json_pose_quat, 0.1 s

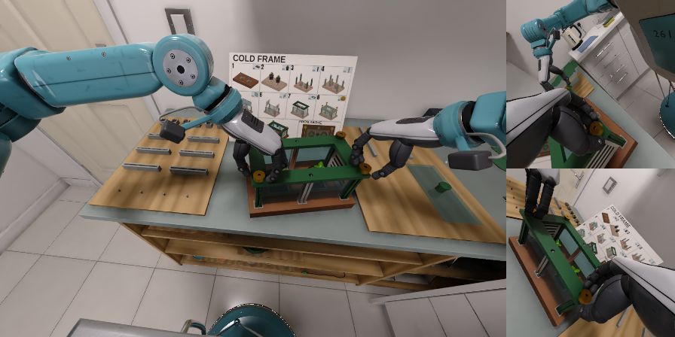R 462 -218 981, -1 -1 -100, 87 49 -1, 32, tips 15 23 125, 24 70 126, 7 70 125. L 418 20 981, 0 0 -100, 3 100 0, 32, tips 15 -23 124, 24 -71 126, 7 -70 125. Base. Head 6 49. Camera 190 8 1255, 66 7 -75, 10 -100 0
{"right": {"position": [0.462, -0.218, 0.981], "rotation": [0.001, -0.504, -0.863, 0.004], "gripper": 0.032, "thumb": [0.015, 0.023, 0.125], "index": [0.024, 0.070, 0.126], "middle": [0.007, 0.070, 0.125]}, "left": {"position": [0.418, 0.020, 0.981], "rotation": [0.002, -0.017, -1.000, -0.002], "gripper": 0.032, "thumb": [0.015, -0.023, 0.124], "index": [0.024, -0.071, 0.126], "middle": [0.007, -0.070, 0.125]}, "base": [0.000, 0.000, 0.000], "head": [0.100, 0.851]}

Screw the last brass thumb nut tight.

{"right": {"position": [0.464, -0.218, 0.981], "rotation": [-0.003, -0.322, -0.947, 0.001], "gripper": 0.033, "middle": [0.007, 0.070, 0.126]}, "left": {"position": [0.417, 0.019, 0.981], "rotation": [0.002, 0.178, -0.984, 0.003]}, "head": [0.102, 0.848]}
